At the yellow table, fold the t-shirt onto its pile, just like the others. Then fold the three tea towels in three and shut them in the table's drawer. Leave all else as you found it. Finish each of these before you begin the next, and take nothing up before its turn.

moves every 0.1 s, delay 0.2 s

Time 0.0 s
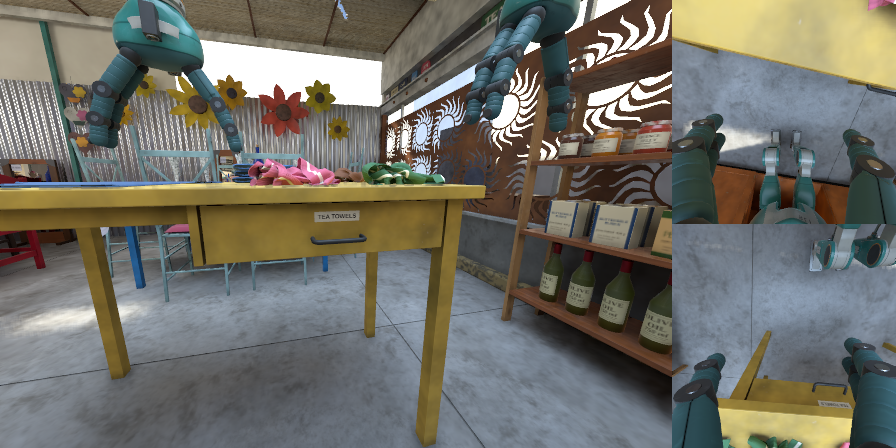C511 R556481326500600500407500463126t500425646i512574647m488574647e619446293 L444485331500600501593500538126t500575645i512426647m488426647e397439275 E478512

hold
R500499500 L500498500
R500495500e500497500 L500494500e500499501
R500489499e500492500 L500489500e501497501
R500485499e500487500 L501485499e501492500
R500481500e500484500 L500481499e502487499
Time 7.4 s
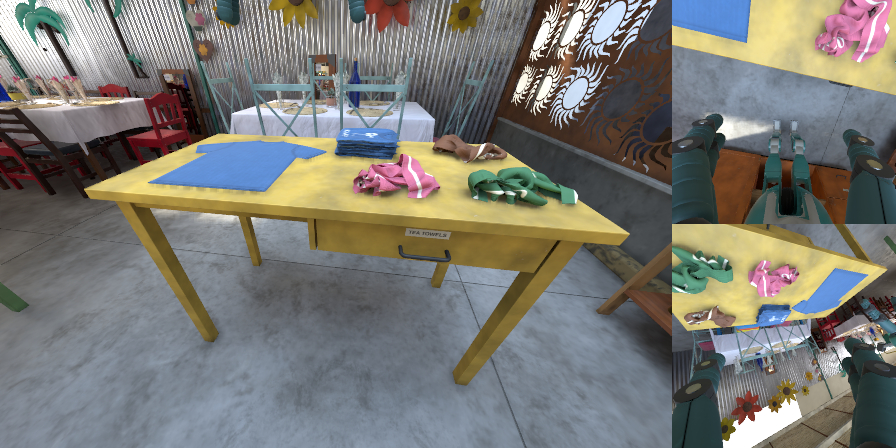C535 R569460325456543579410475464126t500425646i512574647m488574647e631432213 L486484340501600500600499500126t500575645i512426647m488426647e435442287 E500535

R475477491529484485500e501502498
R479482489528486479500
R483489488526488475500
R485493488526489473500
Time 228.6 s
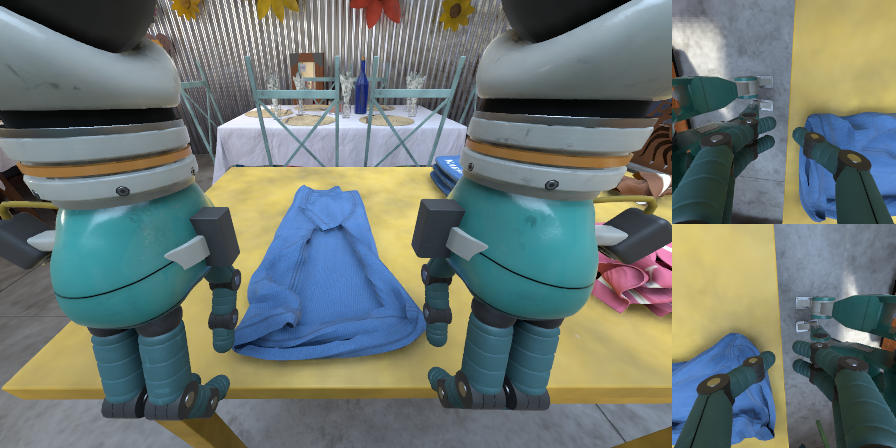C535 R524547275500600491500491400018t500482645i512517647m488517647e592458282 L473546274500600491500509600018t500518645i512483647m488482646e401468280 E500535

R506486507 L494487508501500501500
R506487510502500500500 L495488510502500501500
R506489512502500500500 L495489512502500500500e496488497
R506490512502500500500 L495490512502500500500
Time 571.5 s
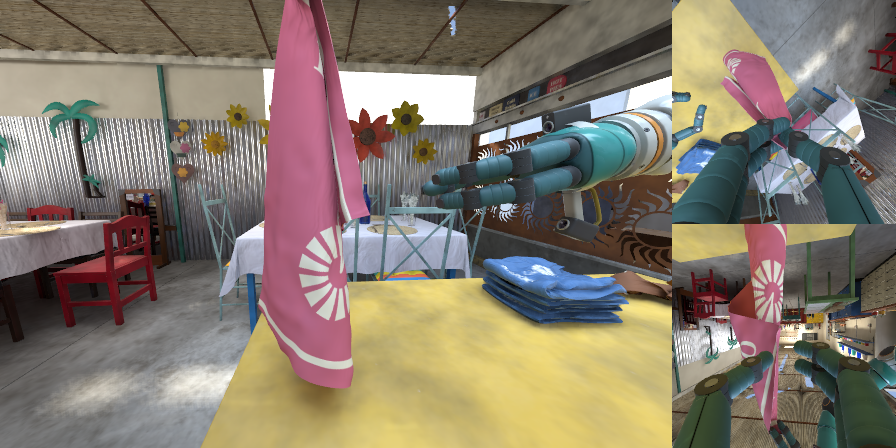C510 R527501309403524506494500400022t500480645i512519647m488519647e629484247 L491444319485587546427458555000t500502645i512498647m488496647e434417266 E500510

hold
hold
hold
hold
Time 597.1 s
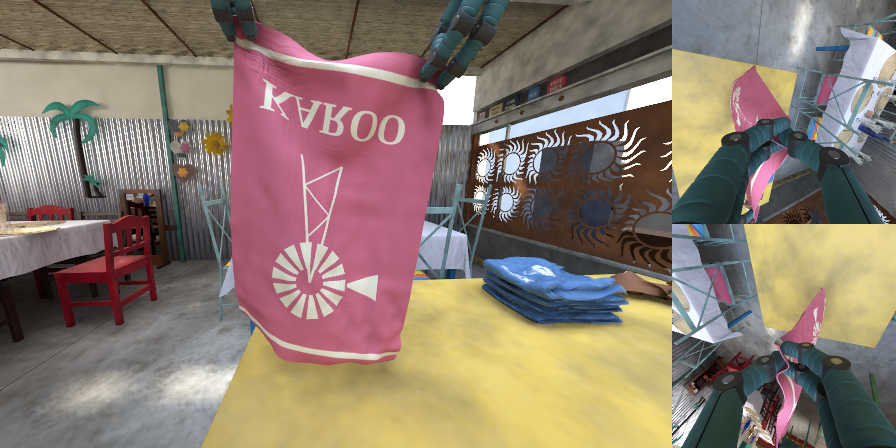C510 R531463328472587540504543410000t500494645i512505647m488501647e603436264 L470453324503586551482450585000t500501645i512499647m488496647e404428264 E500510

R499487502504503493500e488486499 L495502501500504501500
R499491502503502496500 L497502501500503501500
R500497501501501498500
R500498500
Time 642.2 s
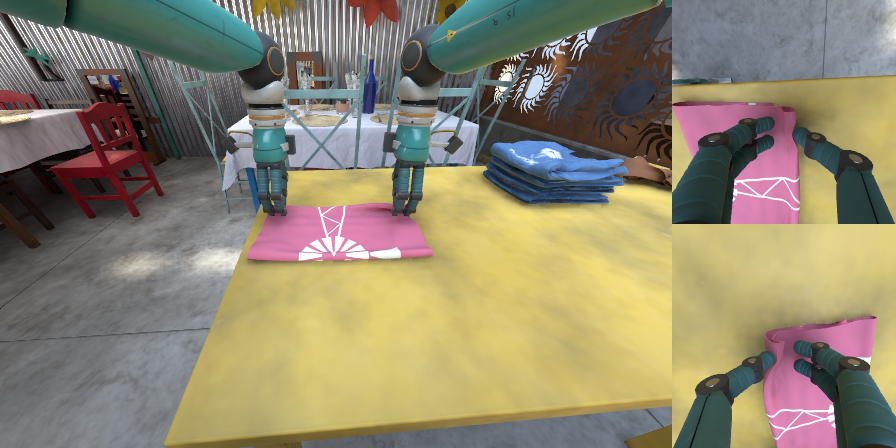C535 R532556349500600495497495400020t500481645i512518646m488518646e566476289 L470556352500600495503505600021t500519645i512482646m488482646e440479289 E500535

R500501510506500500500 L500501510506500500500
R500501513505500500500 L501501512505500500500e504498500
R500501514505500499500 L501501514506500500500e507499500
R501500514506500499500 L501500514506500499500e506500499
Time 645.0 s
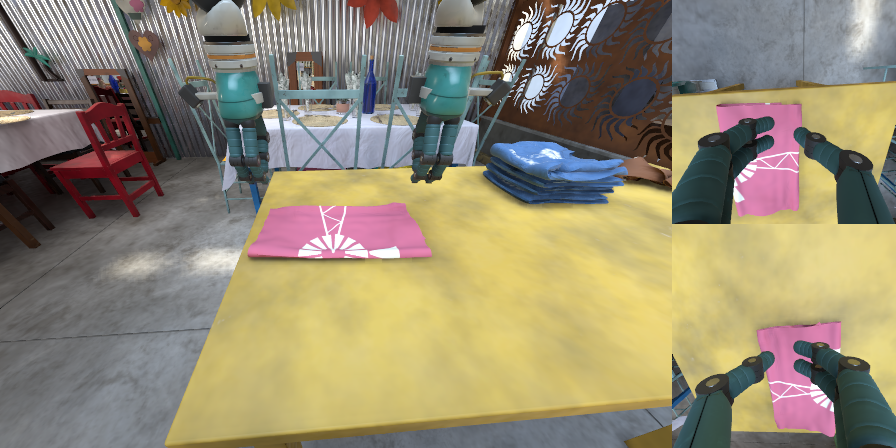C535 R537536341501599510497510401020t500481645i512518646m488518646e587456284 L465536344500599510502490599021t500519645i512482646m488482646e416459286 E500535

R503499488 L497499488
R502500491499500500500 L497499491499500500500
R502500494 L498499494
R502500495 L499500496
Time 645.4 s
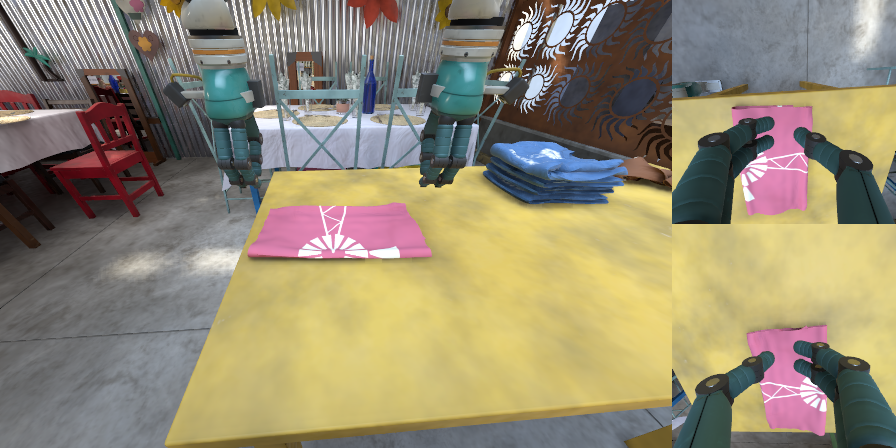C535 R538535336501600509497509400020t500481645i512518646m488518646e590455283 L464535339500600509503491600021t500519645i512482646m488482646e412457285 E500535

L499500497
hold
L500500500
hold
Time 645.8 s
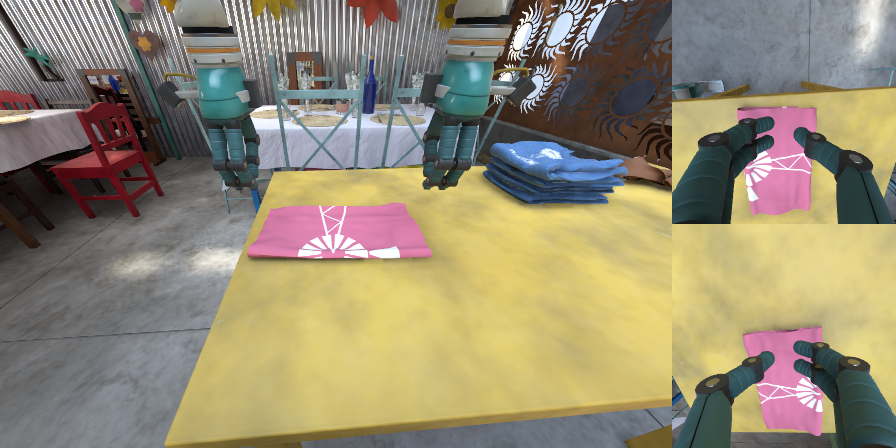C535 R538535335501600509497509400020t500481645i512518646m488518646e591454282 L463535338500600509502491600021t500519645i512482646m488482646e411457284 E500535

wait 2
R499497497t500495500i500505500m500505500 L498497497t500504500i500496500m500496500
R499495494 L496494493500500499500
R500492490500499500500 L494491489500500497500i500497500
R500490487 L492488484500500497500e481489490
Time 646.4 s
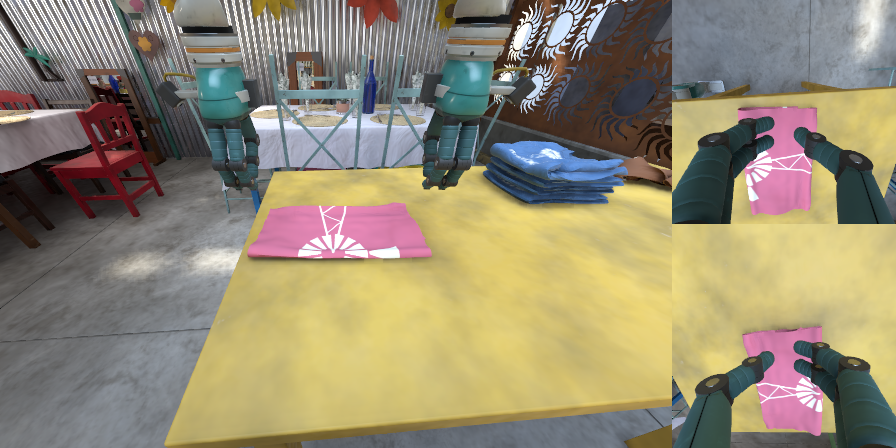C535 R538534334501600509497509400027t500478645i512522646m488521646e592453282 L463534337501600509503491600026t500522645i512479646m488479647e409456283 E500535

R500487484 L490484480500499496500e478486487
R500485481500499500500 L488481477499499496500
R500484480 L487481475499499495500
R499484480499499500500 L487481475500500495500
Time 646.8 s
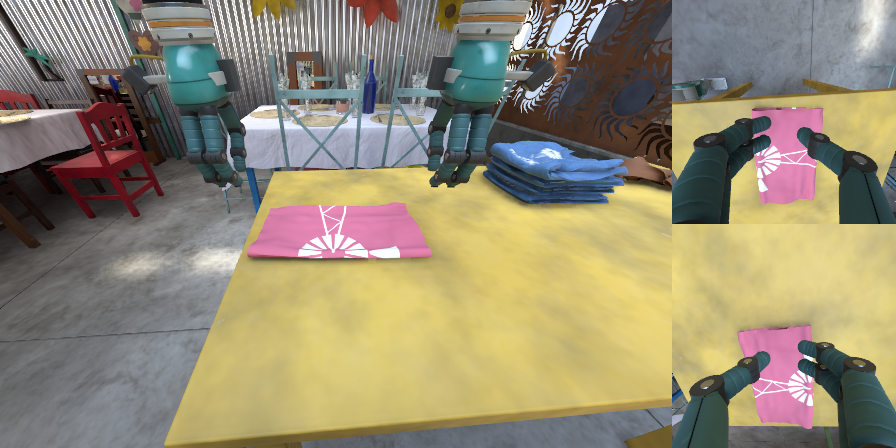C535 R538529327500600509498509400030t500476645i512523646m488523647e596449279 L458527328506599509501491600028t500523645i512478647m488478647e399451277 E500535

R499484480499499500500 L487481475500499495500
R500484481500499500500 L488481476499499496500
R500486483 L489483479499500496500
R500489486 L491486483499500497500
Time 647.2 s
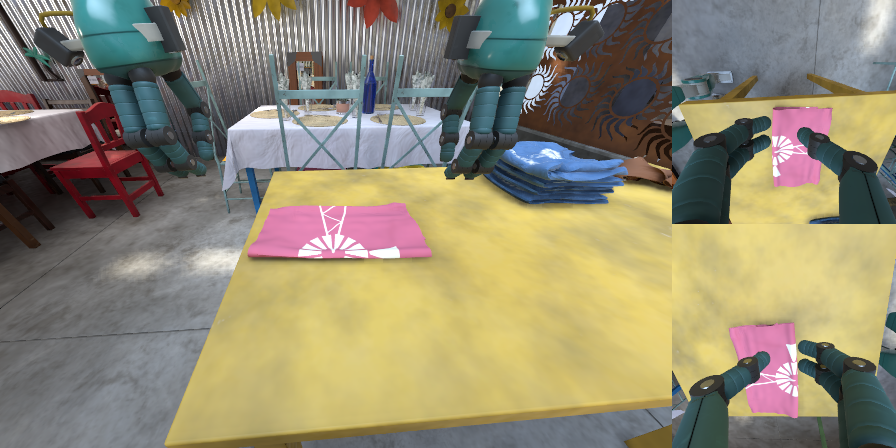C535 R538522318500600509500509400030t500476645i512523646m488523647e600444276 L453519318513599509499491600029t500523645i512478647m488478647e387447268 E500535

R499492489499499500500 L494490488499499498500
R500495493 L496493492500500498500
R500497497 L498497496500500499500
R500499499 L499499499
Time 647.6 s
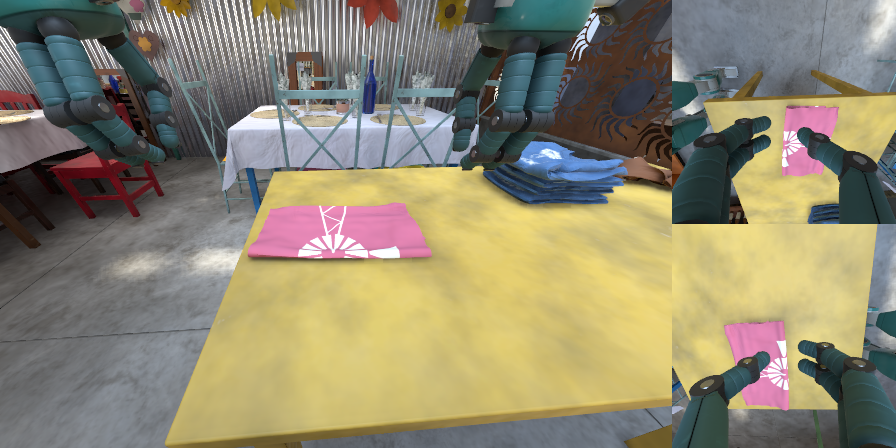C535 R538518313500600509501509400030t500476645i512523646m488523647e601442274 L450514312517598509499491600029t500523645i512478647m488478647e382445262 E500535

hold
L500500500
hold
B500499500
B500497500
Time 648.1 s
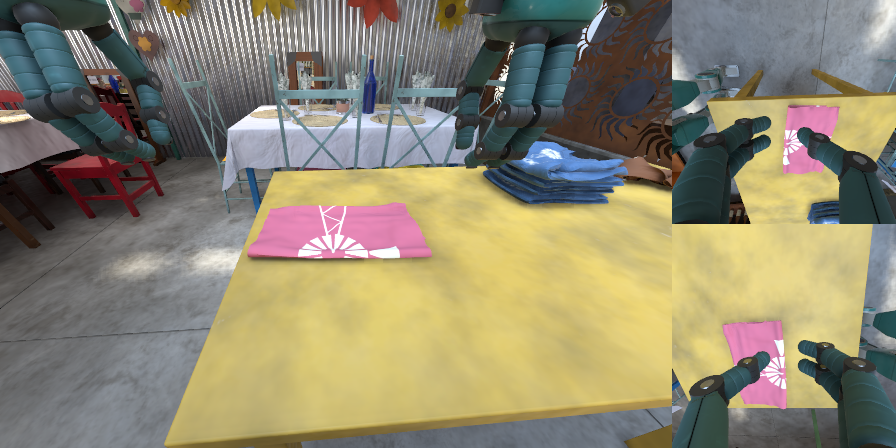C535 R538518313500600508501508400030t500476645i512523646m488523647e602442273 L450514311517598509498491600029t500523645i512478647m488478647e382445261 E500535

B500496500
B500494500
B500492500
B500490501
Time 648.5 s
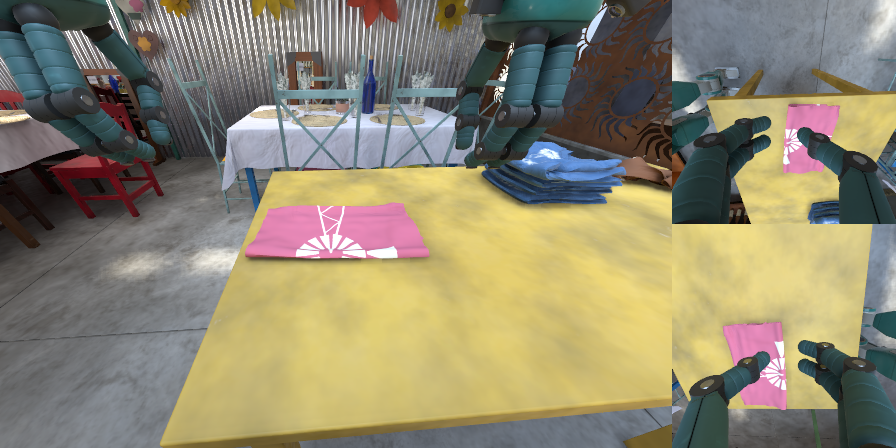C535 R538518313500600508501508400030t500476645i512523646m488523647e601442273 L450514311517598509498491600029t500523645i512478647m488478647e381445261 E500535

B500488501
B500486501
B500485500
B500483500
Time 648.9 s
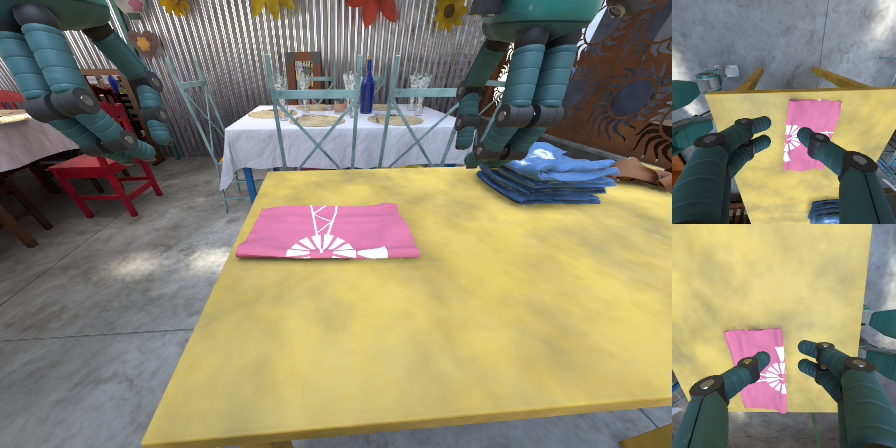C535 R538518313500600508501508400030t500476645i512523646m488523647e602442273 L450514311517598509498491600029t500523645i512478647m488478647e382445261 E500535

B500482501
B500480501
B500478501
B500476501
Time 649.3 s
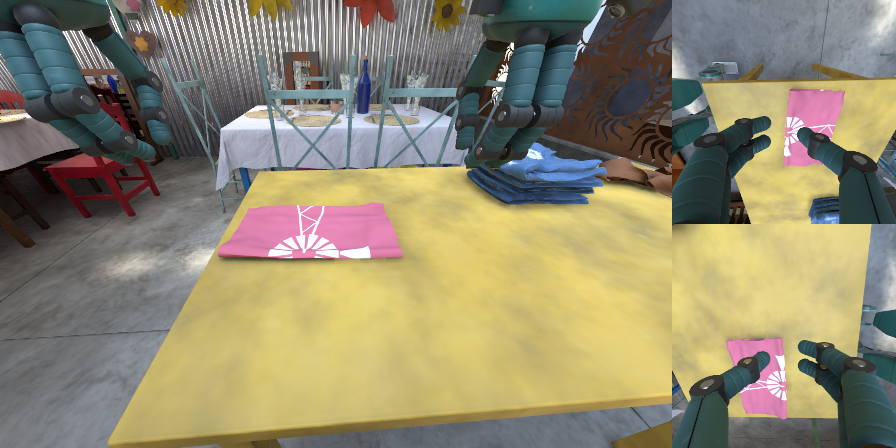C535 R538518313500600508501508400030t500476645i512523646m488523647e602442273 L450514311517598509498491600029t500523645i512478647m488478647e382445261 E500535

B500475501
B500474501
B500473501
B500471501
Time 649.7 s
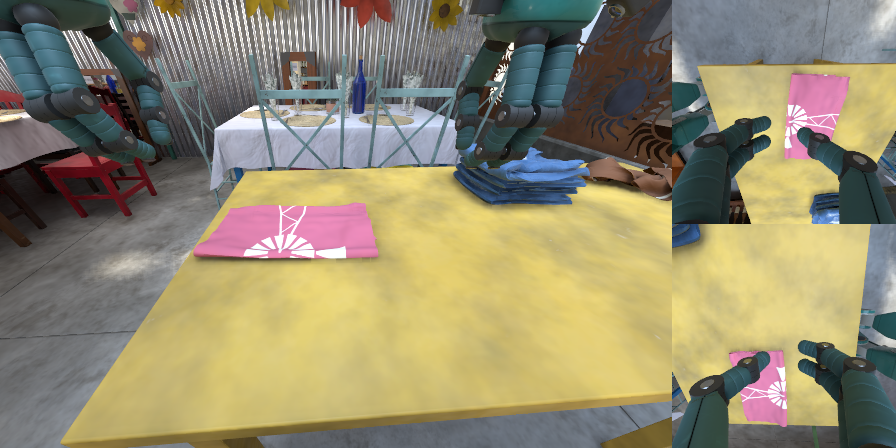C535 R538518313500600508501508400030t500476645i512523646m488523647e601442273 L450514311517598509498491600029t500523645i512478647m488478647e382445261 E500535

B500469501
B500468501
B500467501
B500467501
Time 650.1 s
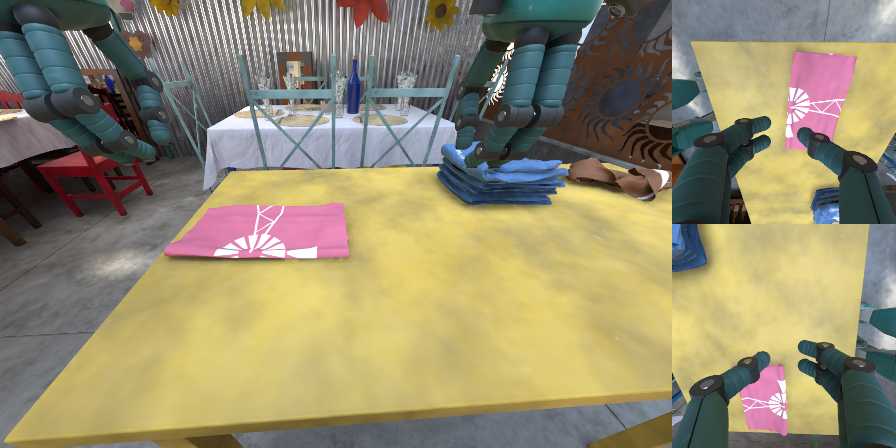C535 R538518313500600508501508400030t500476645i512523646m488523647e600442273 L450514311517598509498491600029t500523645i512478647m488478647e380445261 E500535

B500466501
B500464502
B500463502
B500463501
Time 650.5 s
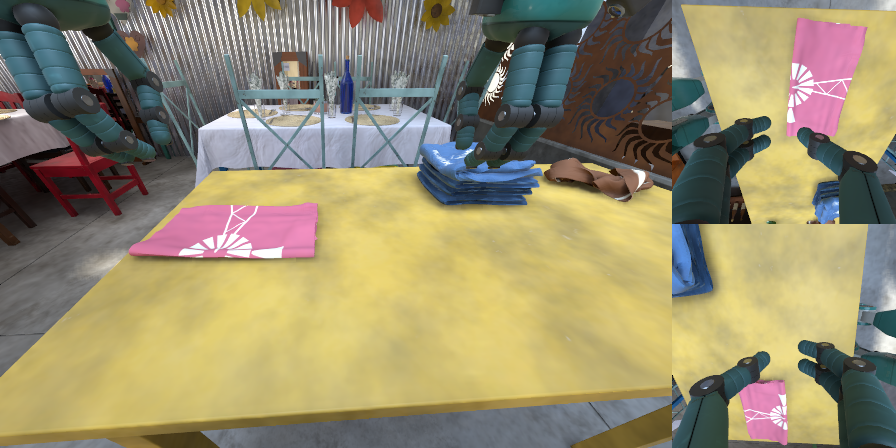C535 R538518313500600508501508400030t500476645i512523646m488523647e600442273 L450514311517598509498491600029t500523645i512478647m488478647e380445262 E500535

B500462501
B500462502
B500461502
B500460501
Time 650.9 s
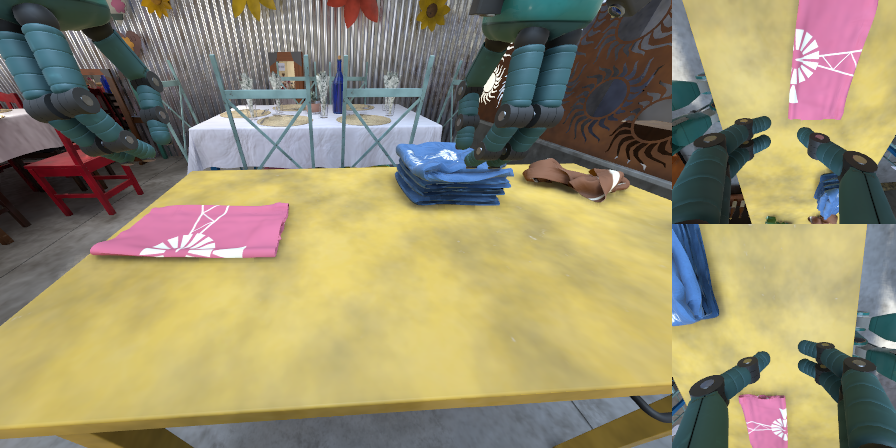C535 R538518313500600508501508400030t500476645i512523646m488523647e599442273 L450514311517598509498491600029t500523645i512478647m488478647e380445262 E500535

B500460501
B500460501
B500460502
B500460502
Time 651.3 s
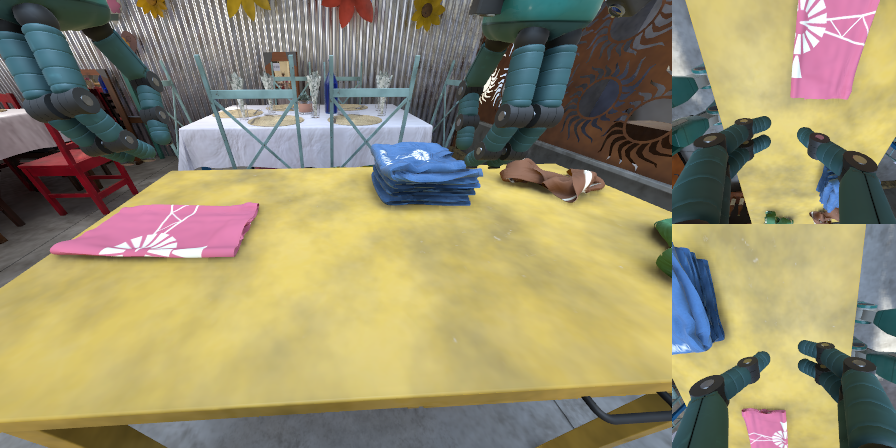C535 R538518313500600508501508400030t500476645i512523646m488523647e599442273 L450514311517598509498491600029t500523645i512478647m488478647e380445261 E500535

B500459502
B501459501
B501459501
B500459502
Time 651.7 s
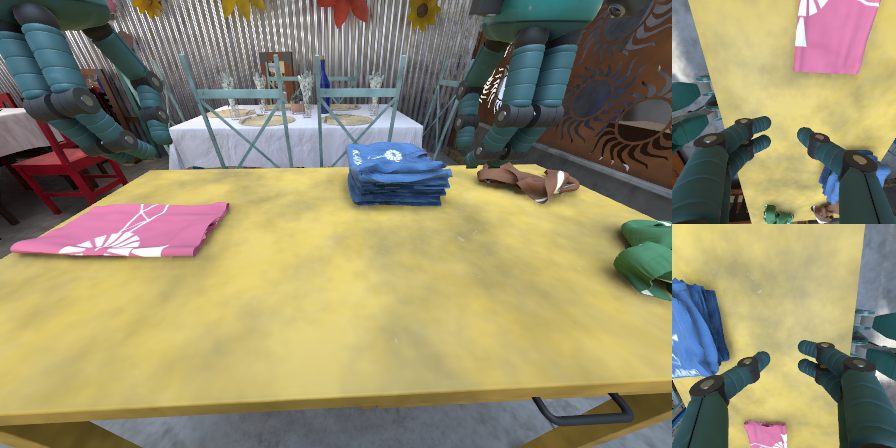C535 R538518313500600508501508400030t500476645i512523646m488523647e599442273 L450514311517598509498491600029t500523645i512478647m488478647e379445261 E500535

B500460502
B500460501
B500460501
B500461502
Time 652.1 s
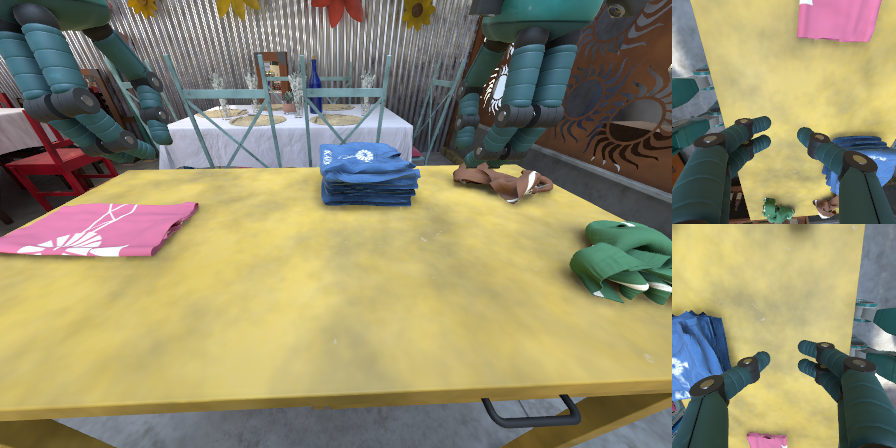C535 R538518313500600508501508400030t500476645i512523646m488523647e599442274 L450514311517598509498491600029t500523645i512478647m488478647e379445262 E500535

B500462502
B500462501
B500463501
B500464501
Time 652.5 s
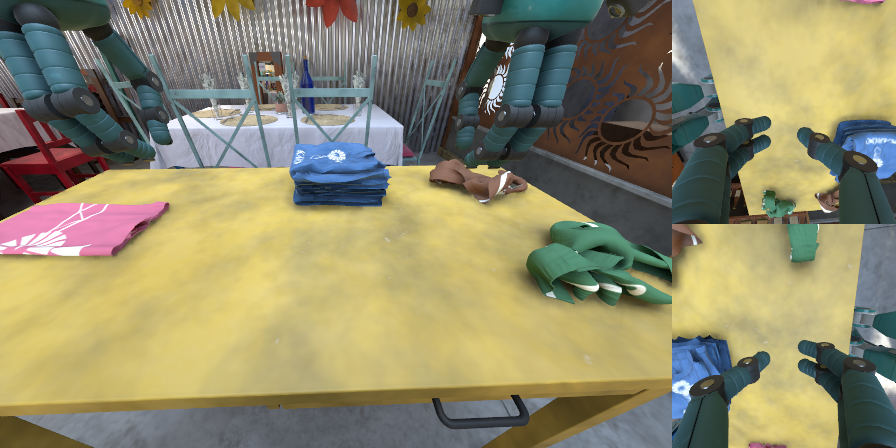C535 R538518313500600508501508400030t500476645i512523646m488523647e600442273 L450514311517598509498491600029t500523645i512478647m488478647e380445261 E500535

B500465502
B500465502
B500466501
B500468501
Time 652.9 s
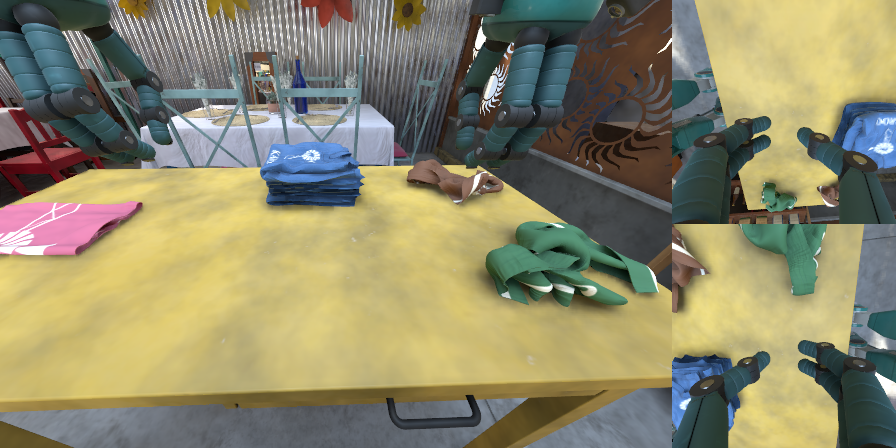C535 R538518313500600508501508400030t500476645i512523646m488523647e600442273 L450514311517598509498491600029t500523645i512478647m488478647e380445261 E500535

B500469501
B500470501
B500472501
B500473501
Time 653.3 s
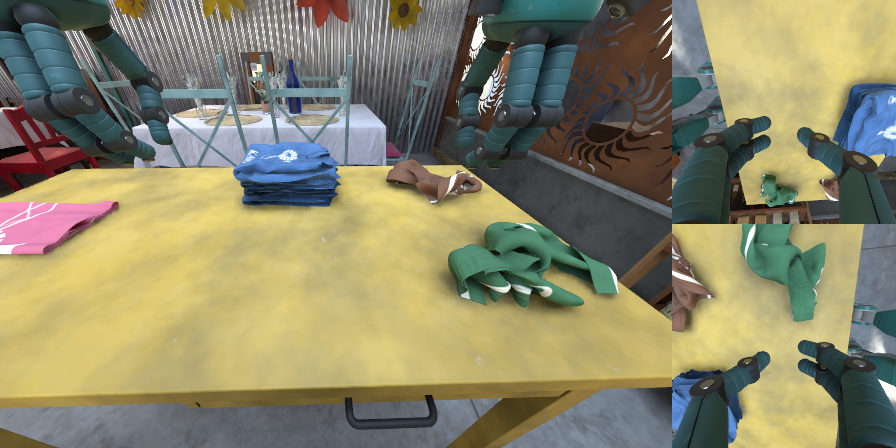C535 R538518313500600508501508400030t500476645i512523646m488523647e600442273 L450514311517598509498491600029t500523645i512478647m488478647e380445261 E500535

B500475501
B500476501
B500477501
B500479501
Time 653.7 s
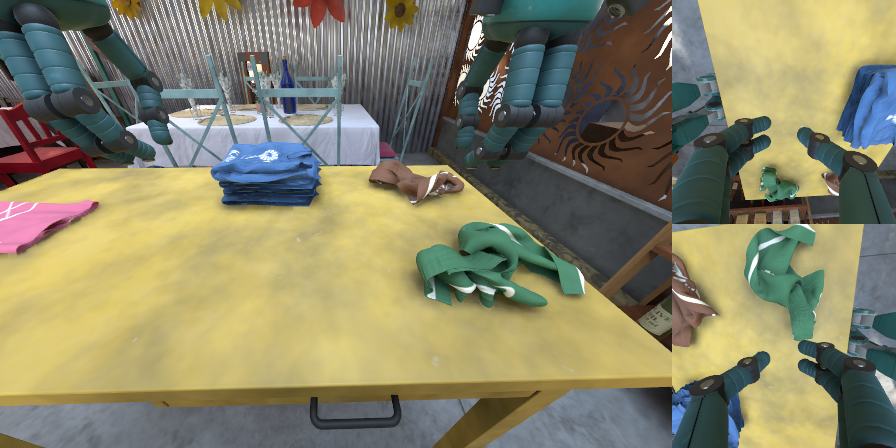C535 R538518313500600508501508400030t500476645i512523646m488523647e601442273 L450514311517598509498491600029t500523645i512478647m488478647e382445261 E500535

B500481501
B500482500
B500484500
B500485501
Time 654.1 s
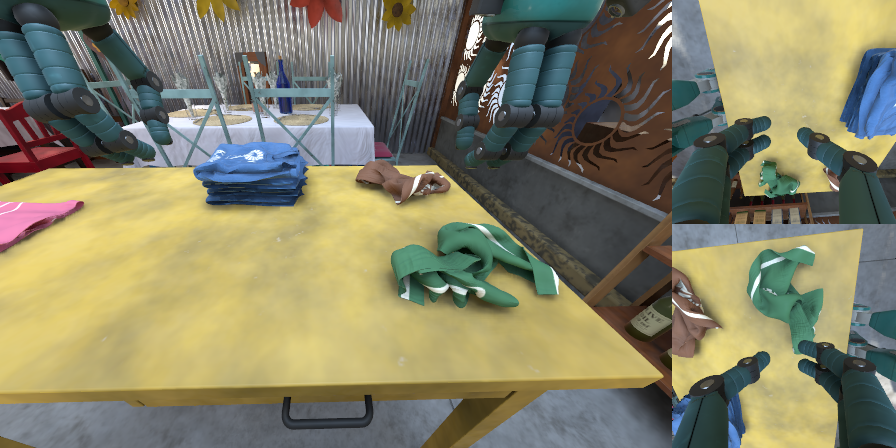C535 R538518313500600508501508400030t500476645i512523646m488523647e601442273 L450514311517598509498491600029t500523645i512478647m488478647e381445261 E500535

B500487501
B500489500
B500491500
B500493500
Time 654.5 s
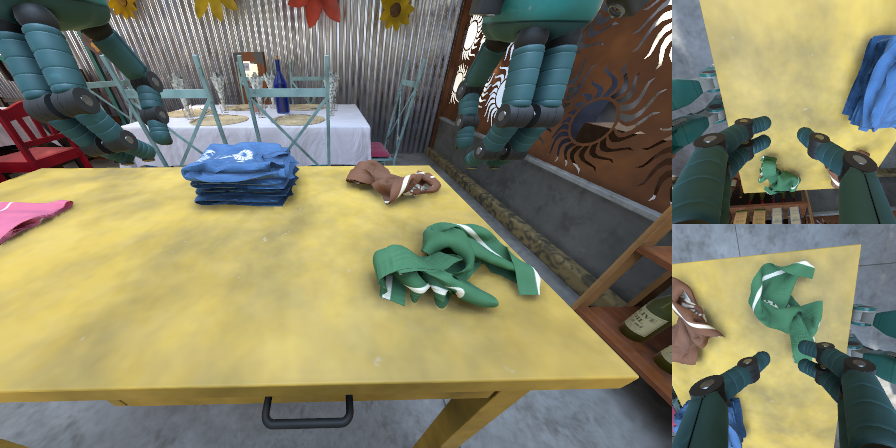C535 R538518313500600508501508400030t500476645i512523646m488523647e601442273 L450514311517598509498491600029t500523645i512478647m488478647e381445261 E500535

B500495500
B500496500
hold
hold
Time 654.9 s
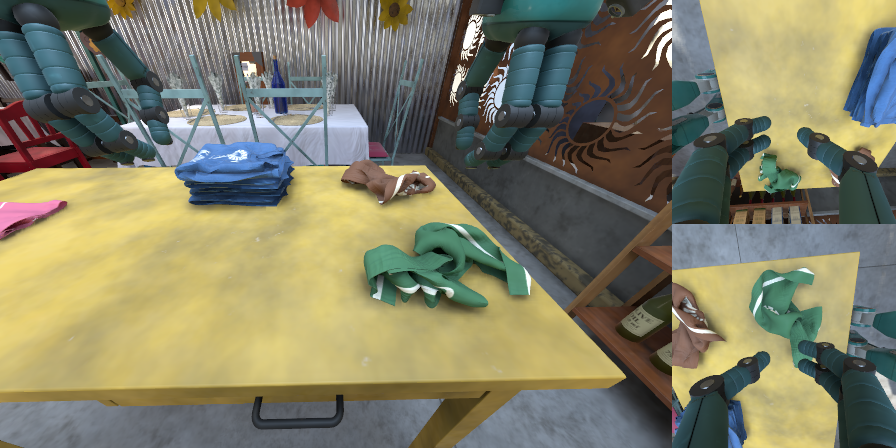C535 R538518313500600508501508400030t500476645i512523646m488523647e601442273 L450514311517598509498491600029t500523645i512478647m488478647e381445261 E500535

hold
Rt500499500i500501500m500501500
R502501499500498500500t500497500i500503500m500503500
R504502499500495500500
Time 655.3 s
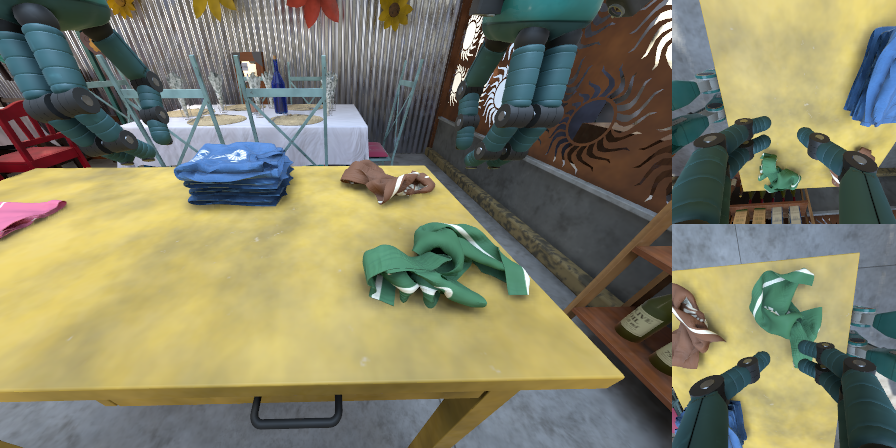C535 R538518313500600508501508400031t500476645i512524646m488523647e602442273 L450514311517598509498491600029t500523645i512478647m488478647e382445261 E500535

R506503499499492500500
R508504498499489499500
R511505497499486499500
R512507496499484499500
